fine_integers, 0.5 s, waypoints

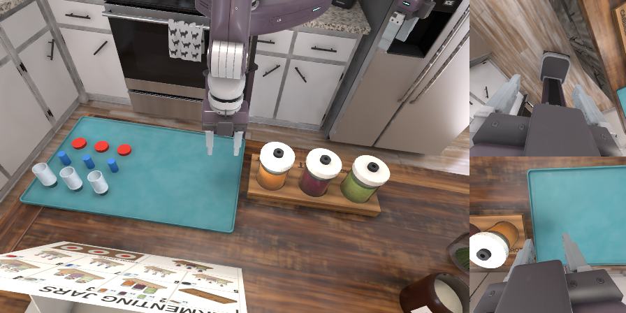R 340 -437 166, 5 -3 -100, -61 -79 -1, 52. L 385 152 299, 0 0 -100, 0 -100 0, 94. Base. Camera 664 -715 641, -46 45 -76, 63 77 8
33972,-43746,16571,29594,-10071,954,5170,38488,15157,29945,-31408,1,34,9400,0,0,0

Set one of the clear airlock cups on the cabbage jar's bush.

23472,-60250,13730,26158,-15886,1777,5170,38493,15119,29944,-31405,1,15,9400,-8,-4,1
